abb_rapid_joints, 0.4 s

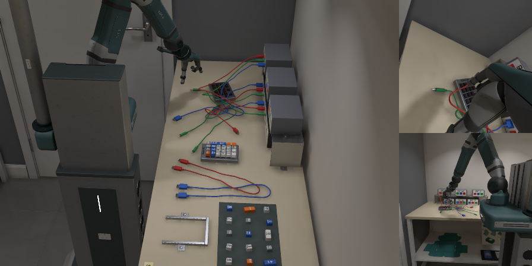R joints 40 18 132 -7 -3, 425 -291 115, -1 -3 -100, 79 -61 1, 71, tips 15 -12 123, 15 106 124, 7 44 74. Torso joints 665. Base. Camera -1397 -424 1184, 80 4 -60, 6 -100 0
MoveAbsJ [40.2,17.9,131.7,-7.0,-3.0], vmax, fine, tool0;
g_MoveTo 71.5;
Set_thumb [14.9,-11.9,123.1];
Set_index [15.2,105.5,123.8];
Set_middle [6.5,43.7,74.0];
Set_torso [664.9];
Set_base [0.0,0.0,0.0];

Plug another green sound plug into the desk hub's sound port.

MoveAbsJ [40.8,20.0,125.4,6.3,16.2], vmax, fine, tool0;
g_MoveTo 39.9;
Set_thumb [15.5,11.7,113.2];
Set_index [15.3,84.3,116.7];
Set_middle [6.5,43.8,74.0];
